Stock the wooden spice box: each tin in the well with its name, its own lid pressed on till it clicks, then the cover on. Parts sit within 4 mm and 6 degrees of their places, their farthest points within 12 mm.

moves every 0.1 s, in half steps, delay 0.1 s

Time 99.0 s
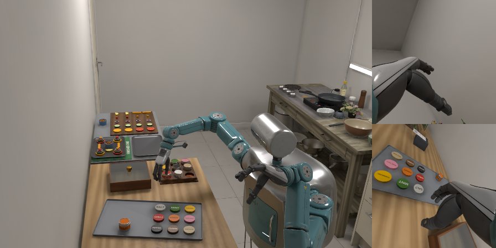C523 R476735643500600500453501412060t515509624i524584625m506584626e544686704 L552647484425546452537589527096t515512623i521394624m504394625e594698462

R448500402
R448500402
R450500401
R450500401
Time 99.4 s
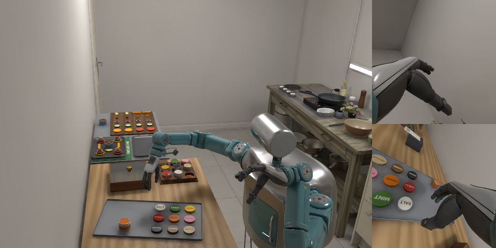C523 R463735620501600500453500412060t515509624i524584625m506584626e521710686 L552647484425546452537589527096t515512623i521394624m504394625e594698462

R450500401
R451500402
R451500402
R450504403
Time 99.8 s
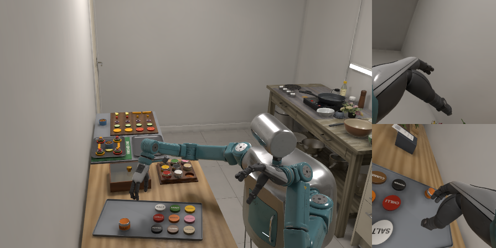C523 R454735602501600500453500412060t515509624i524584625m506584626e511713670 L552647484425546452537589527096t515512623i521394624m504394625e594698462

R451512405
R456524417
R466538437
R477542460
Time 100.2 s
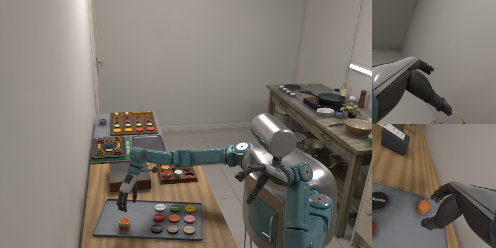C523 R444737582501600500453501412060t515509624i524584625m506584626e503713648 L552648484425546452537589527096t515512623i521394624m504394625e594698462

R488538481
R495526493
hold
hold
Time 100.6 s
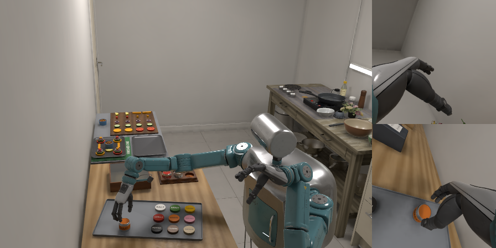C523 R441745577500600500453500412060t515509624i524584625m506584626e503715642 L552647484425546452537589527096t515512623i521394624m504394625e594698462

hold
R499514501t500501500i500499500m500499500
R499528501t500506500i500497500m500497499e502506507
R499538501t500501500i500499500m500499500
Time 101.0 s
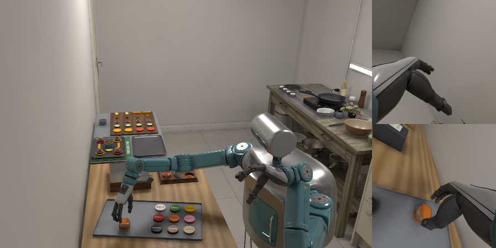C523 R441747577500600500453500412059t515510624i524584625m506584626e503716643 L552647484425546452537589527096t515512623i521394624m504394625e594698462

R499540501i500499500m500499500
R500536500
R500524500
R500512500
